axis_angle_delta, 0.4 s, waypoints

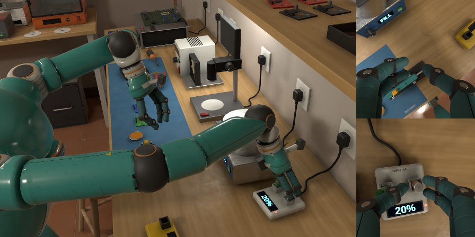R 759 -203 66, 34 -12 -93, 6 -99 15, 23, tips 0 -21 145, 12 19 147, -12 19 147. L 457 16 204, 28 -23 -93, -63 -78 0, 21, tips 0 20 146, 12 -19 147, -12 -18 146. Camera 389 -846 747, 12 84 -53, 98 -19 -7

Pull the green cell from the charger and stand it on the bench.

right position: 0.0 0.0 0.7; rotation: 0.91 -0.41 -0.10 0.6; gripper: 2.1; thumb: 0.0 0.2 0.0; index: 0.0 -0.2 0.0; middle: 0.0 -0.2 0.0
left position: 0.0 0.0 0.0; gripper: 2.1; thumb: 0.0 -0.1 0.0; index: 0.0 0.0 0.0; middle: 0.0 0.1 0.0
